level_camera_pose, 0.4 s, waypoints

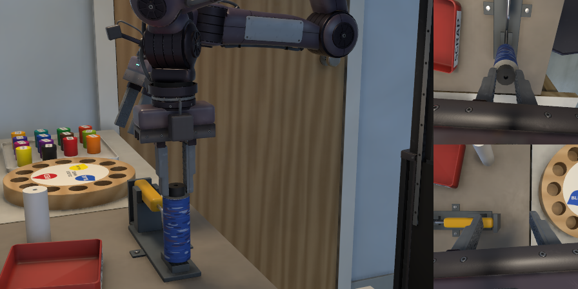R -164 244 1127, -38 91 -19, -44 0 90, 69. L -63 287 893, 0 100 0, 95 0 33, 26. Base. Camera 428, 0 24 97, 100 1 0
R459561532462591481456500590069 L484572473500600500595500533026 B500500500

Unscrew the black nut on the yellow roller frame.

R459561532462591481457500590069 L484572474500600500532500595000
